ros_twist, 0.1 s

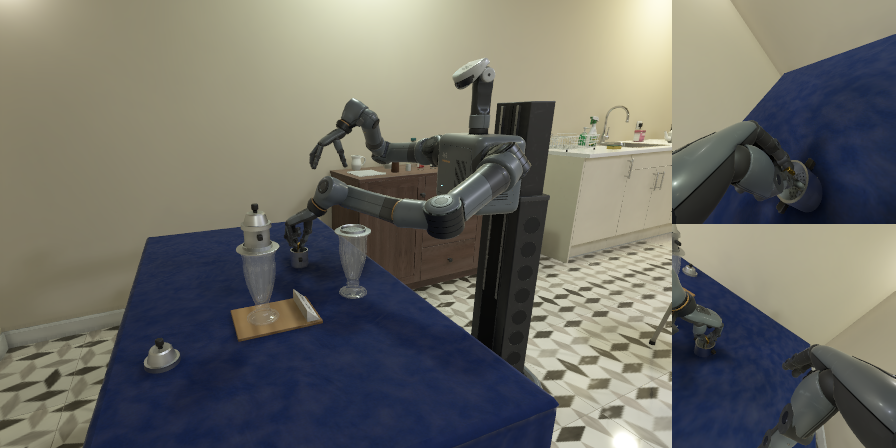R 518 -219 1050, 0 0 -100, 100 0 0, 96, tips 17 -13 122, 29 106 123, 6 107 125, -18 107 121. L 663 16 828, 4 -6 -100, -92 39 -6, 0, tips 16 -40 124, 24 -56 125, 6 -56 124, -14 -43 56. Base. Camera 758 1176 1232, -18 -94 -28, -98 19 -1

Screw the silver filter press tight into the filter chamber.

right_twist: {linear: {x: 0.000, y: 0.000, z: 0.000}, angular: {x: 0.00, y: 0.00, z: 0.00}}
right_gripper: {position: 0.096}
right_thumb: {thumb_x: 0.000, thumb_y: 0.000, thumb_z: 0.000}
right_index: {index_x: 0.000, index_y: 0.000, index_z: 0.000}
right_middle: {middle_x: 0.000, middle_y: 0.000, middle_z: 0.000}
right_ring: {ring_x: 0.000, ring_y: 0.000, ring_z: 0.000}
left_twist: {linear: {x: 0.009, y: 0.007, z: -0.003}, angular: {x: 0.02, y: -0.05, z: 2.20}}
left_gripper: {position: 0.000}
left_thumb: {thumb_x: 0.000, thumb_y: 0.000, thumb_z: 0.000}
left_index: {index_x: 0.000, index_y: 0.000, index_z: 0.000}
left_middle: {middle_x: 0.000, middle_y: 0.000, middle_z: 0.000}
left_ring: {ring_x: 0.000, ring_y: 0.000, ring_z: 0.000}
cmd_vel: {linear: {x: 0.000, y: 0.000}, angular: {z: 0.00}}
